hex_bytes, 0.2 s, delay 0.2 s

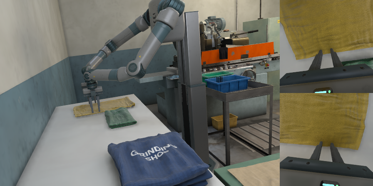R -440 443 1733, 3 99 -11, -97 0 -23, 35. L -363 444 1489, -3 99 10, 97 0 23, 35. Base. Camera 1287, -3 23 97, 99 11 0

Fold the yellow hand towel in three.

8007FD80B800800800BA67FE805806800800800B9E800800800
